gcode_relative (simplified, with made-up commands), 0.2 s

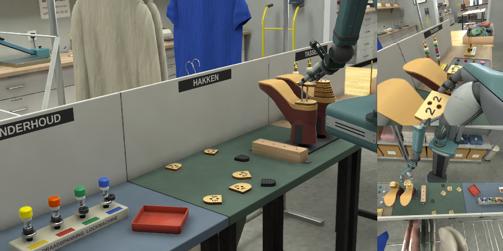R 618 -92 1058, 63 41 -66, 51 -86 -5, 38, tips 17 10 125, 15 82 126, 7 44 67. Base. Camera -924 1005 1440, 89 -36 -28, -39 -92 -4

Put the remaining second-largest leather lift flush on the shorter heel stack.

G91 G1 X0.1 Y-0.1 Z-6.1 A0.0 B0.1 C-0.2 S22.7
